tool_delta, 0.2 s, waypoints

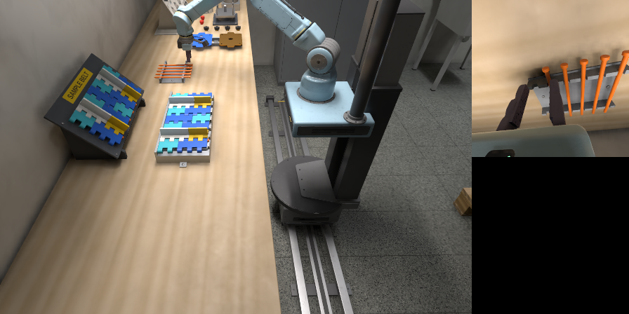R -235 683 1431, 0 100 0, 1 0 -100, 35. Base. Camera 738, -1 68 73, 100 1 0

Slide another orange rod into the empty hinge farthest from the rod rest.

R500501516500500500481 B500500500
